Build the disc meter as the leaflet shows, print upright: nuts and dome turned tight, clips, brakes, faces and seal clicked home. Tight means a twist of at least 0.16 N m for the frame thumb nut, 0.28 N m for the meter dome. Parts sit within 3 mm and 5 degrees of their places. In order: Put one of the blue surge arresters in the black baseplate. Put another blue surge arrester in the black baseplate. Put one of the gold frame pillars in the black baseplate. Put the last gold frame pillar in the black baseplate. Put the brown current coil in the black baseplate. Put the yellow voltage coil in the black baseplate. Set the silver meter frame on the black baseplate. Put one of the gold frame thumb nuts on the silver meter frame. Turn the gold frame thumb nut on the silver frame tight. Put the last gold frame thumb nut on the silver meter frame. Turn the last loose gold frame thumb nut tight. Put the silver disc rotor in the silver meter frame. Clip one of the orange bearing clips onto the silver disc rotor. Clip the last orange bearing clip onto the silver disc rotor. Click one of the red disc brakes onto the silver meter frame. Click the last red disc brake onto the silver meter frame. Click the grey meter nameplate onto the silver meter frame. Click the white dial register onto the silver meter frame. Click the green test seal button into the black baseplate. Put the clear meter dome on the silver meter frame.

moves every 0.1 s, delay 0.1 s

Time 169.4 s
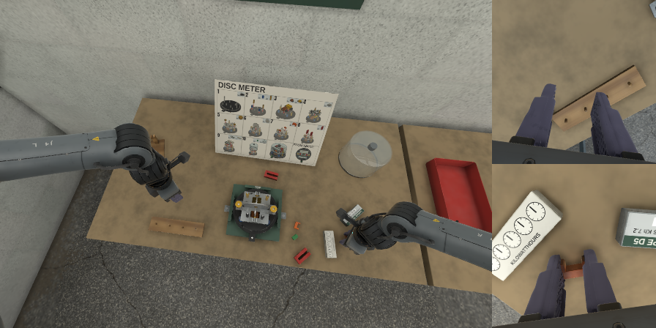C566 R587707268500600500561500579023e630584236 L440675302500600500560500420040e380571279 E507566

R499507500
R500505500
hold
hold
R500502500500500500510
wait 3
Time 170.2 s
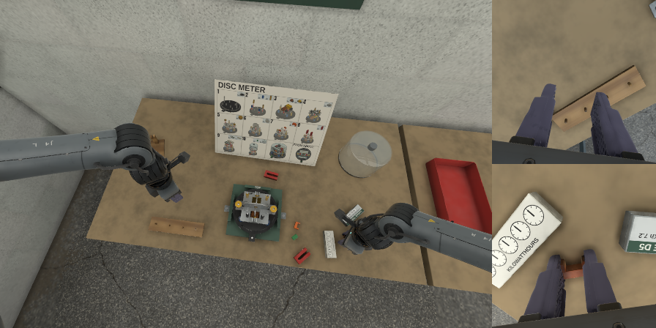C566 R587709268500600500561500579023e629586237 L440675302500600500560500420040e380571279 E507566

hold
R499502499
R499500499
R499492499500500501500 L499500500
R500483499502500503509
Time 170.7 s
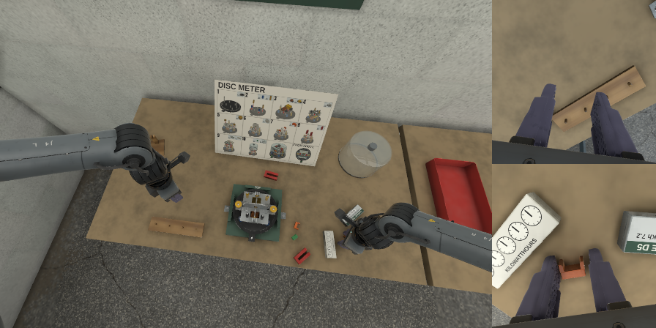C566 R587708268500600500561500579033e630585236 L440675302500600500560500420040e380571279 E507566

R503483498509500512500
R506488494517500523500
R509492491523500530500
R510494492526500533500
R512494494526501533500
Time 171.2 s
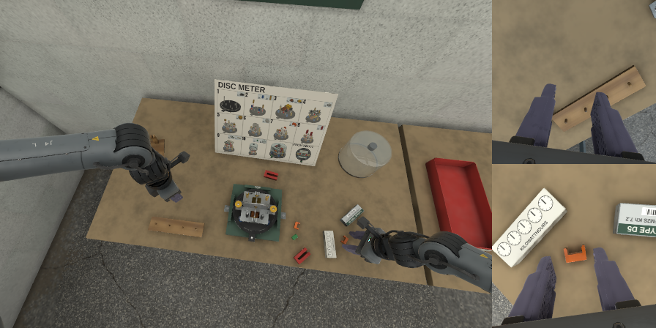C566 R589701266464590526561501579042e640579206 L440675302500600500560500420040e380571279 E507566

R513494494525501530500
R512496492520500524500
R508497492514499517500e495523501
R504498495508499510500
R501500497
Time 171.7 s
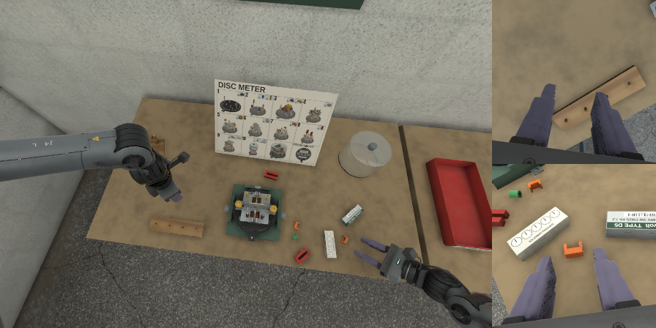C566 R595699262432552552561500579042e638588203 L440675302500600500560500420040e380571279 E507566

hold
hold
R493506505499499500500
R485511511499498500500
R481512515500498500500
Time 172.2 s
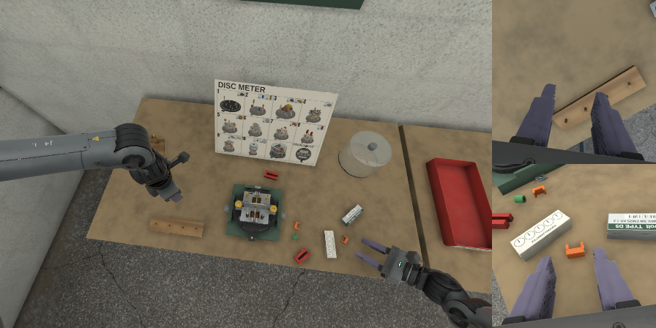C566 R593700263430550551560501580042e637590206 L440675302500600500560500420040e380571279 E507566

R482512514500498499500
R486510510
R490507507
R496504503
R499501501
